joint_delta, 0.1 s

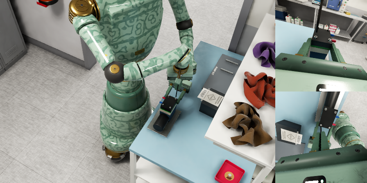R joints 71 7 -76 87 109 -123 -28, 431 20 207, 0 1 -100, -56 -83 -1, 3. L joints 7 24 -37 94 110 -32 103, 414 14 100, 45 -88 -19, -89 -45 -1, 56. Torso joints 432. Base. Camera 1084 -664 1296, -52 36 -77, 56 83 1

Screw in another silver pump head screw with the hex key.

R476495532502500457220497 L500500499500499501501489 B500500500
